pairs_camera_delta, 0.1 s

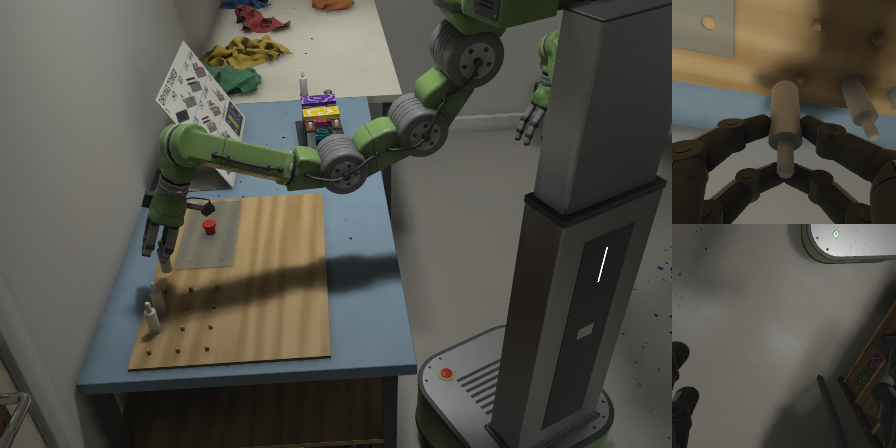R 595 -265 1799, 5 81 58, -88 31 -35, 126, tips 18 -74 147, 18 74 147, -18 74 147, -18 -74 147. L -372 55 1285, -36 81 47, 22 56 -80, 16, tips 19 17 146, 18 -16 146, -18 -5 143, -18 7 143. Base. Camera 887, -5 -81 -58

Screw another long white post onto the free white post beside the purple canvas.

R: position x=+0 y=+0 z=+0 rotation rx=+0.0 ry=-0.1 rz=+0.1 | L: position x=+22 y=-52 z=+28 rotation rx=+0.4 ry=+3.1 rz=+1.6 grip=-14 thumb thumb_x=+0 thumb_y=-13 thumb_z=-5 index index_x=+0 index_y=+18 index_z=-7 middle middle_x=+0 middle_y=+7 middle_z=-3 ring ring_x=+0 ring_y=-7 ring_z=-3 | base forward=+0 left=+0 turn_left=+0.0
